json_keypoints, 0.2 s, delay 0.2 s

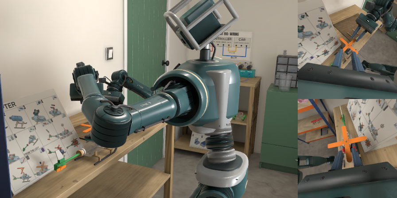R 447 38 1019, 2 69 -72, 100 -4 -1, 27. L 405 195 1120, 40 -67 -63, -85 -52 1, 27. Base. Camera -267 1161 1423, 39 -89 -24, -91 -41 2
{"right": {"points": [444.6, -45.3, 1104.9, 423.8, 38.9, 1018.6, 470.9, 37.0, 1018.4]}, "left": {"points": [357.2, 274.7, 1195.0, 385.2, 182.2, 1120.1, 425.4, 206.8, 1119.5]}, "base": [0.0, 0.0, 0.000]}

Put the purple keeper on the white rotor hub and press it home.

{"right": {"points": [444.6, -45.4, 1154.6, 423.8, 38.7, 1068.3, 470.9, 36.9, 1068.0]}, "left": {"points": [357.1, 274.8, 1194.9, 385.1, 182.3, 1120.0, 425.3, 206.9, 1119.5]}, "base": [0.0, -0.1, 0.000]}
